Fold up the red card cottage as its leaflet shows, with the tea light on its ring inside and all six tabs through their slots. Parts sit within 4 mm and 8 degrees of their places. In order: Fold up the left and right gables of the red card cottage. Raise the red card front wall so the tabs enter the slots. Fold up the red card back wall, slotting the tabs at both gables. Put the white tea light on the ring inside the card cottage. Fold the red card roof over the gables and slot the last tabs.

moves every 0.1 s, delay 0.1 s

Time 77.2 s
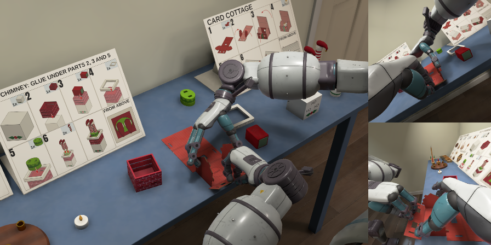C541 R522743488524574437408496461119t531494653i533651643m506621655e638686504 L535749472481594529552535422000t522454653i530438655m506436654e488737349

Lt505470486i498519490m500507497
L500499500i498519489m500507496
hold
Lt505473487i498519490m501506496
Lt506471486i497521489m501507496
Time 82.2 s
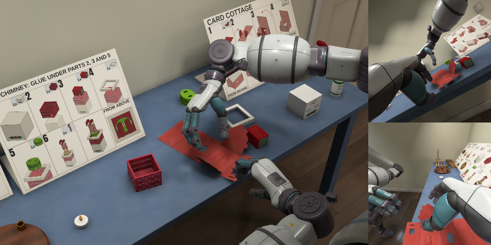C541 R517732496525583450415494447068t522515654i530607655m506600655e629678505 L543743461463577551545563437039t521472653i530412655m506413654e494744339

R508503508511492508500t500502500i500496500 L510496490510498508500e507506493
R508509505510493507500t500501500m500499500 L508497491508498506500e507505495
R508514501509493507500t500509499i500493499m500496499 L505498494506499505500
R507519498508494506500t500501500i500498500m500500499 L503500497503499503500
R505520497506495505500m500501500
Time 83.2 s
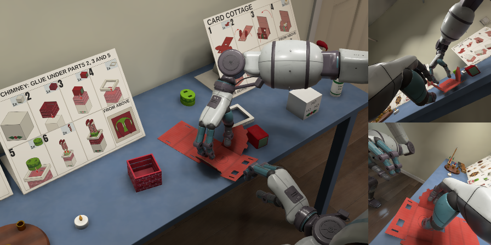C541 R523746499513597480430494429060t522518654i530598655m506598654e639680506 L547740457452562562538579451038t521471653i530413654m506413654e497747336

R500511499
R500506499
hold
hold
hold
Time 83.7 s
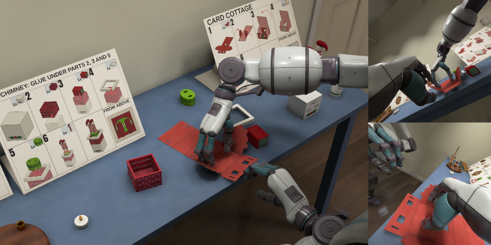C541 R523751499512598482431495428060t522518654i530598655m506598654e639682505 L547740457452562562538579451038t521471653i530413654m506413654e497747336

R502501502500499500500
R505503504500498501500
R506506505500497501500
R507508505500496500500
R504509503
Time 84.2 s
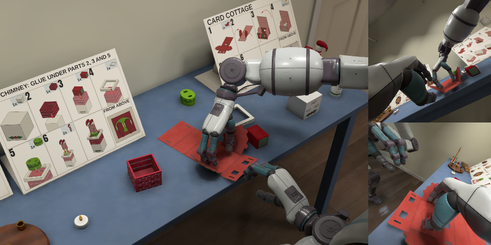C541 R525753501511598482433494426060t521518654i530598655m506598654e640683505 L548740457452562562538579451038t521471653i530413654m506413654e497747336

R501509501
R500507499
R500507495499502500500
R500507489499504500500t499500500
R499507482499506500500e511502501
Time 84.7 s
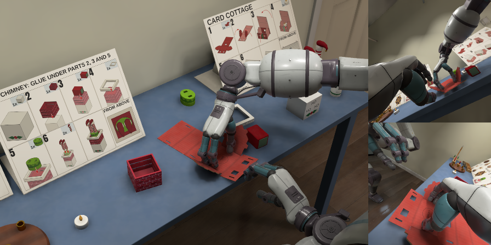C541 R525755500512598483433495426063t520515653i530598655m506598654e639684505 L548740456452562562538579451038t521471653i530413654m506413654e497747336

R499507477498507501500t502503500i500499500e513502501
R498507476498508501500t504508500i500496500m500499500
R498507476498508501500t504513499i500493499m500498500
R499507477497507501500t504517499i500492499m500496500
R499507481497506501500i500496499m500498500
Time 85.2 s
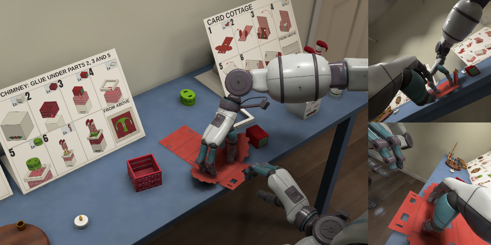C541 R524755489510598483424496435057t519517653i530593654m506596654e645683505 L548740456452562562538579451038t521471653i530413654m506413654e497747336

R500506487498504501500t502508500i500501500m500501500
R500506492498502501500t502501500i500504500
Rt501498501i500504501m500503501
Rt502496501i500503501
Rt502496501i500502501m500503501
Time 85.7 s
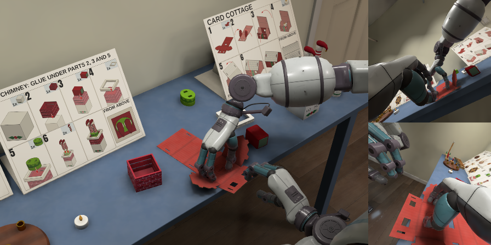C541 R524755485508598481421495439049t520525652i530594654m506595654e648684506 L548740456452562562538579451038t521471653i530413654m506413654e497747336

Rt502495501i500502500 L500501501501500500500
R501507498 L501504502502499502500
R502507497 L503508504504498504500
R503507495i500502500 L507514507507497506500
R504507494 L510518509509496509500
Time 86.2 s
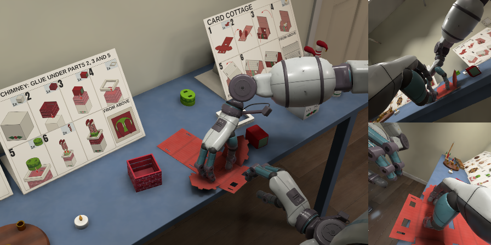C541 R524755485508598481421495439051t519524653i530596655m506595654e648684505 L548742458448557564536582456038t521471653i530413654m506413654e498748336

R504507493 L511519510511495510500e518510513
R504507493t502496501 L511520510511495510500e518510515
R504507494t502496500 L509520510510495510500e518509514
R503507495 L506520509509495509500e517508513
L501517509508496507500
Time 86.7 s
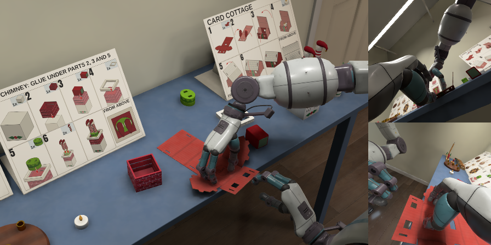C541 R525755482508598481421495439054t519521653i530597655m506595654e649684506 L553751463434533567522594476038t522471653i530413654m506413654e508754342

L498515508506497505500
L496511506504498504500
L496508503503499503500
hold
L499501501
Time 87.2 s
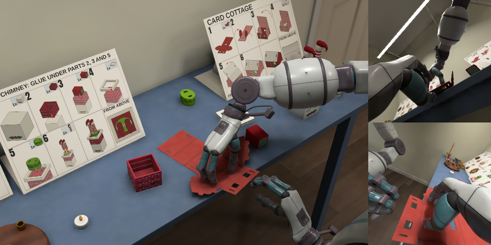C541 R525755482508598481421495439055t519521652i530597655m506595654e649684506 L552757466429520567515598486038t522471653i530413654m506413654e513756346

hold
hold
L498501503t500498500i500501500m500502500
L495503507500499500500t500495500i500504500m500505500
L490504513501499501500
L488505516501499502500t500495500i500504500m500505500e498497511
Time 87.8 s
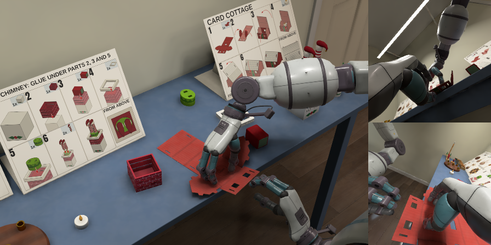C541 R525755482508598481421495439055t518521652i530597655m506595654e649684506 L551757467428520567515598486034t522469653i530414654m506415654e513756347

L487505516501499502500t500496500i500504500m500505500e498496511
L488504514t500496500i500504500m500505500e498497508
L491503509t500496500i500504500m500505500
L494502505t500496500i500504500m500505500
Lt499496500i500504500m500505500
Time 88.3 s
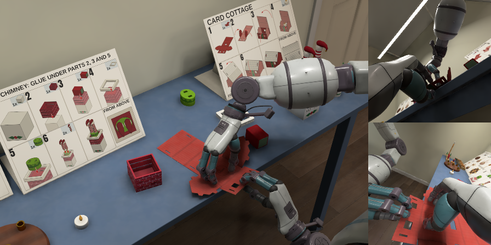C541 R525755482508598481421495439055t518521652i530597655m506595654e649684506 L545760474427517566513599488020t522462653i530421654m506423655e512754352

Lt499495500i500504500m500505500
Lt500495500i500504500m500505500
Lt500495500i500504500m500505500
Lt500495500i500504500m500506500
Lt500495500i500505500m500501500
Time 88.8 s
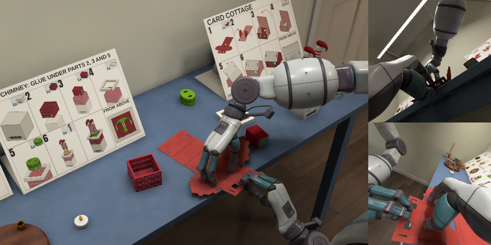C541 R525755482508598481421495439055t518521652i530597655m506595654e649684506 L544759475427517566513598488007t521456653i530427654m506430655e512754352

R502505499 Lt500495500i500505500
R502502499 Lt500500499i500505500
R503493500 Lt500499499i500502500m500502499
R503482501e504489503 Lt501487495i499508496m500506497
R502471503t501499500m500501500 Lt503472490i499515493m500510496
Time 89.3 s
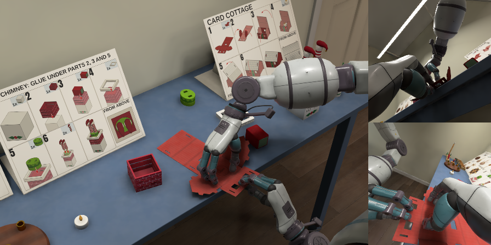C541 R526754482508598481421495439057t521519653i530597655m506597654e650684506 L544760475427518566513598488001t521453653i530432655m506431655e512754352

R501466502501500500500i500501500m500501500 L500498500t505464484i499521490m501512494
R499464502503500500500t500499500 L500492500t505466484
R496461501505500500500e498475505 L499486499m501513494
R494459501506500499500e495470505 L497481498500502500500
R492457500508499500500e493471504 L496478496500504500500t504468485i498522490
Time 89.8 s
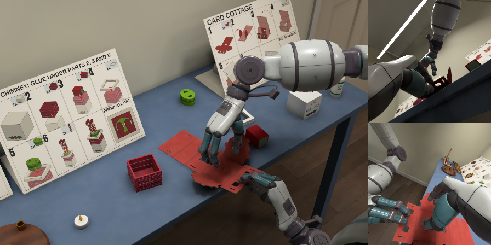C541 R526736484508599485421497439059t521518653i530598655m506598655e652673508 L544756475427518566513598488000t522448652i531433654m506432654e511754352

R491456500509499500500e492471503 L494475495501505500500
R492457499508499500500e491472502 L494475494501505500500
R492458500508500500500e491472501 L494474494500506501500
R493462500508500500500e490474500 L493474494500506501500
R495471500506499500500e493481500 L493475494501506500500
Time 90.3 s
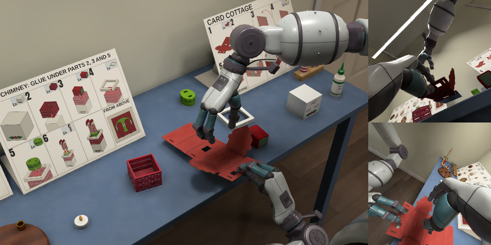C541 R521712484508600500421506438059t521518653i530598655m506598655e648658509 L541743472433518572512598487000t523449653i536435654m505432655e501748348

R497482500503500500500e495488500 L494478495501506500500
R499493501 L496484497500504500500t503467484m501514492
R499497501501500500500 L497488498500502500500
L499495499
R500500500
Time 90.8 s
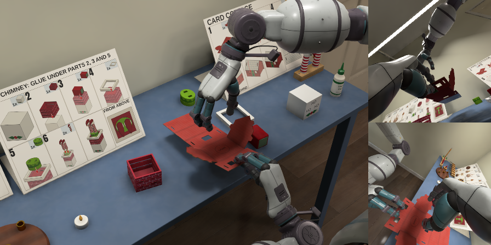C541 R520703485508599506422510439059t521518653i530598655m506598655e646651509 L539733470440518578511598486000t523449653i536435654m504432655e493742344

hold
Lt504467484i492521489
Rt500498500i500501500m500502500
R500501501499500499500t500495500i500505500m500505500 L500501500500501501500
R499501502498500498500t500491500i500508500m500508500 L500501500499501503500
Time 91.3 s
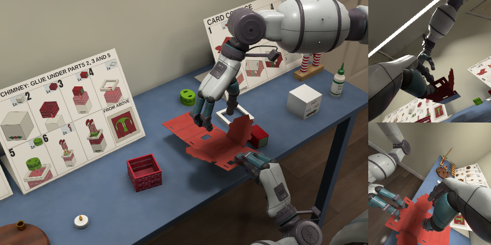C541 R520703485508599507422510439060t521518653i530598655m506598655e646651509 L539732470440518578511598486000t522449653i534434654m504432655e492742343

R498501503498501497500t500489500i500510500m500510500 L500500500497501504500e493494500
R498502504498501496500t500489500i500511500m500511500 L500500500495501506500i495522489m503514492
R498502504497501495500t500489500i500511500m500511500 L500500500495501507500
R497502503497501495500t500489500i500511500m500511500 L500501500495501506500
R494504499499501495500t500488500i500511500m500511500 L500501500495501506500
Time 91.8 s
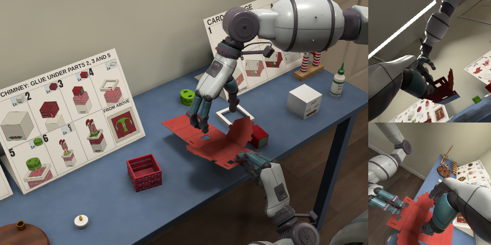C541 R519704486514599502422513439089t521503653i530613655m506613655e642652509 L539732470439517578502598480000t521449653i532434654m506433654e489739343

R490506494501500495500t500489500m500511500 L501501501495501507500
R488507491503499496500t501490498i500510498m500511499 L500500500495501507500
R487508490503499496500t501490496i500510496m500511497 L500500500495501507500e491492500
R493511494503500496500t500488495i500512495m500511496 L500500500495501506500
R499513498503500497500t499487494i500512494m500511494e494498499 L501500501496501505500
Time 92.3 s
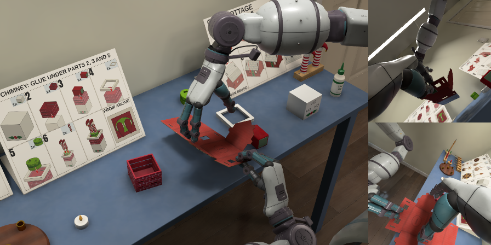C541 R515707483523597504423520439119t522486651i530630653m506631654e632651508 L539733470438516577489595471000t521449653i531434654m507433654e486736342

R505513502502500498500t499489494i500511493m500511493e500499500 L501500501497501504500
R508512504501500498500t500490494i500511492m500511492e505501501 L501500500497501503500
R512509507t500493495 L500500500499500501500
R515507510500500501500t498496497 L500501500501500498500t507468485i498522489
R516504512499500503500t500498498 L500499500503500496500
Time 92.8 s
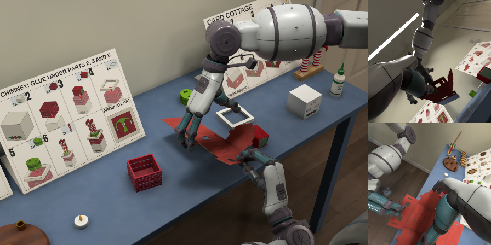C541 R518714484527596507424526440119t521469642i530647643m505647643e633652508 L539733470438517577483592466000t521449653i531434654m507433654e484735342

R515503510497500504500 L500499499504499495500
R512502509496500505500 L500499500505499494500i500521490m500513493e507504502
R511503508496501505500 L499500500506499493500
R512503509496501506500t501500500 L499500500506498493500
R514505510495501506500 L499501499506498492500
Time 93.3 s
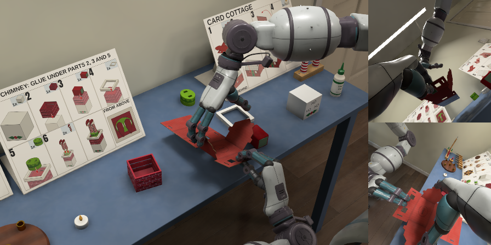C541 R524715490519598502422517439119t521468641i530648642m505649643e644656509 L539732471439517578493596473000t521449653i528433654m506433654e486737342

R516506511495501506500 L500499500506499492500
R517508511495501506500e526511499 L500499499506499492500e507506504
R518512512496501505500e525510499 L500499499505499494500
R518514512496501505500 L499500500504499496500
R516515510495501506500 L499501500503499497500
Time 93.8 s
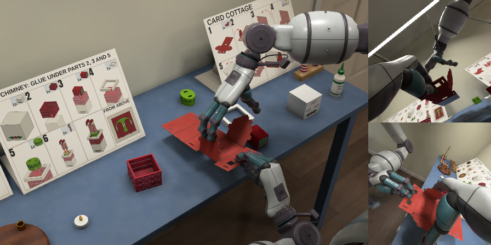C541 R532719495508599493420503440119t522468641i530648642m505649642e659662509 L539732470440517578507598483000t521449653i528433654m506433654e490741343

R511513507495501506500 L500500500502499498500
R500507499496500506500
R489501491496500505500
R481496487496501501500
R478495486496502497500e477496502 L499500500
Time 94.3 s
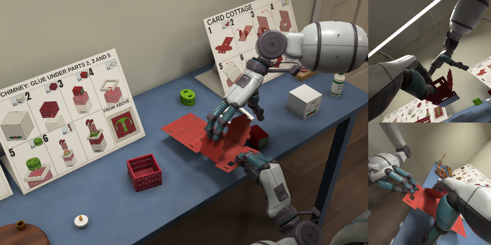C541 R535724496497599485420489441119t522468641i530648642m505649642e666670508 L539732470440517578510599486000t521449653i528433654m506433654e492742344

R478494487495503492500e470491503
R481495489494503489500e468492502
R485497492495502491500e473495501
R490497495497501494500
R496499498
